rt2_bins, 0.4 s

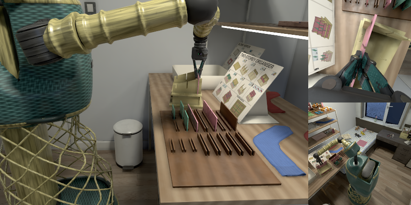R 756 115 157, 0 -1 -100, -96 29 0, 4. Base. Camera 299 -1028 460, 17 91 -37, 98 -18 1

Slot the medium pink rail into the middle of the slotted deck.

0 128 128 129 128 128 128 205 128 128 128
